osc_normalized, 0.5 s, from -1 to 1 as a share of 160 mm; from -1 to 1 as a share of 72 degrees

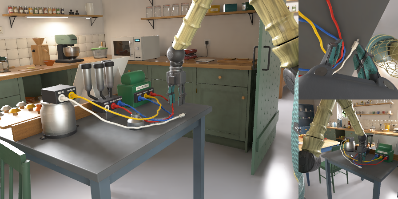R 518 -550 82, 0 0 -100, -82 57 0, 44. Camera 626 769 433, 2 -97 -25, -100 -1 -4

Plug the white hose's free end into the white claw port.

[-0.056, 0.178, -0.170, 0.001, 0.006, -0.079, 0.21]
